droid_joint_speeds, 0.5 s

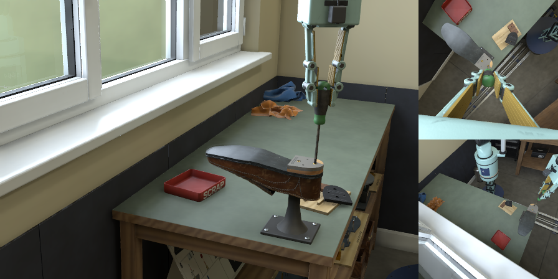R joints -47 37 91 1 52 -61, 589 603 1140, -1 1 -100, -96 -30 0, 31. Torso joints 213. Base. Camera 691 1876 1429, 12 -94 -31, -99 -13 2

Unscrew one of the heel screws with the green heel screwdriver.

[0.00, 0.00, -0.01, 0.00, 0.01, -0.48, 1.00, 0.000, 0.000, 0.000, 0.000]
